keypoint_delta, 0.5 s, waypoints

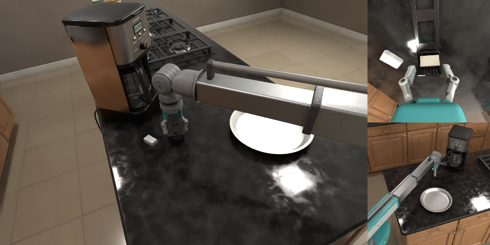R -73 523 566, 0 100 1, 100 0 10, 53. Camera 568, -6 66 75, 100 9 0

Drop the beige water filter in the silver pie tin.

R500524500500500501500500499
